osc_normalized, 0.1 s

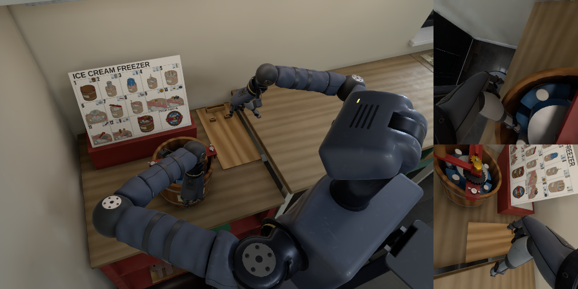R 527 -197 283, -13 -27 -95, 77 57 -27, 68, tips 15 -10 124, 15 102 125, 6 44 74, -10 40 66, -21 39 60. L 438 121 151, 23 -34 -91, 58 -70 41, 69, tips 16 10 124, 15 -104 124, 6 -44 74, -9 -40 66, -21 -39 60. Base. Camera 24 408 1063, 45 -43 -78, -63 -78 6

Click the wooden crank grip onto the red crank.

[0.000, 0.000, 0.000, 0.000, 0.000, 0.000, -0.42, 0.000, 0.000, 0.000, 0.000, 0.000, 0.000, 0.000, 0.000, 0.000, 0.000, 0.000, 0.000, 0.000, 0.000, 0.000, 0.000, 0.000, -0.030, 0.000, 0.000, 0.000, -0.43, 0.000, 0.000, 0.000, 0.000, 0.000, 0.000, 0.000, 0.000, 0.000, 0.000, 0.000, 0.000, 0.000, 0.000, 0.000, 0.000, 0.000, 0.000]
